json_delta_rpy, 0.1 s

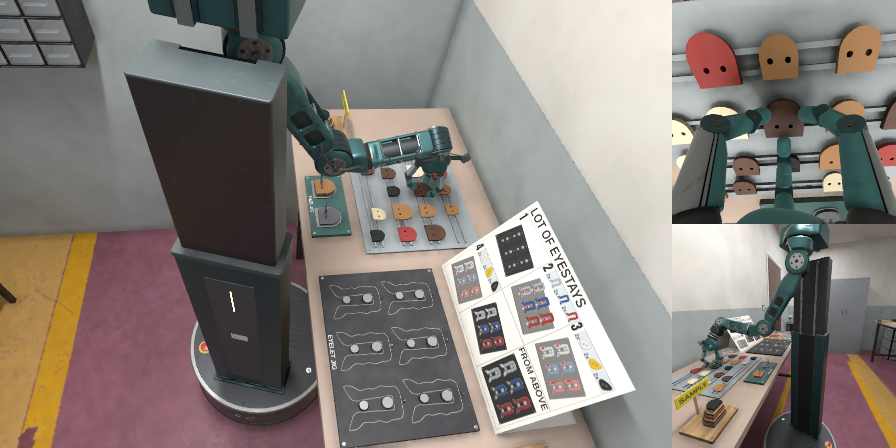R 309 -422 27, 0 0 -100, -96 28 0, 38, tips 0 -27 152, 24 14 152, -24 14 152. Base. Camera -618 -240 979, 60 4 -80, 19 -98 10

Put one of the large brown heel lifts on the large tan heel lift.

{"arm": {"position": {"x": -1.2, "y": 7.5, "z": 7.2}, "grip": 0.16}}
